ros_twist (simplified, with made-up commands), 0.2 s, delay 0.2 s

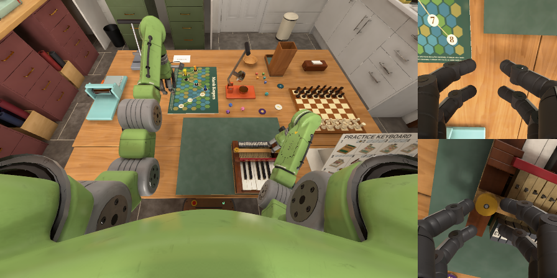R 400 -365 884, 3 1 -100, -37 93 0, 29, tips 19 -22 146, 18 23 146, -18 21 147, -18 -22 147. L 641 196 1064, 0 1 -100, -100 0 0, 27, tips 18 22 147, 18 -21 147, -18 -21 147, -18 22 147. Base. Head 0 63. Camera 97 0 1577, 45 0 -89, 0 -100 0

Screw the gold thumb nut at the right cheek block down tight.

right_twist: {linear: {x: 0.000, y: 0.001, z: 0.001}, angular: {x: 0.00, y: 0.00, z: -0.11}}
right_gripper: {position: 0.028}
right_thumb: {thumb_x: 0.000, thumb_y: 0.000, thumb_z: 0.000}
right_index: {index_x: 0.000, index_y: 0.000, index_z: 0.000}
right_middle: {middle_x: 0.000, middle_y: 0.000, middle_z: 0.000}
right_ring: {ring_x: 0.000, ring_y: 0.000, ring_z: 0.000}
left_twist: {linear: {x: 0.000, y: 0.000, z: 0.000}, angular: {x: 0.00, y: 0.00, z: 0.00}}
left_gripper: {position: 0.027}
left_thumb: {thumb_x: 0.000, thumb_y: 0.000, thumb_z: 0.000}
left_index: {index_x: 0.000, index_y: 0.000, index_z: 0.000}
left_middle: {middle_x: 0.000, middle_y: 0.000, middle_z: 0.000}
left_ring: {ring_x: 0.000, ring_y: 0.000, ring_z: 0.000}
cmd_vel: {linear: {x: 0.000, y: 0.000}, angular: {z: 0.00}}
head: {pan: 0.00, tilt: 0.00}
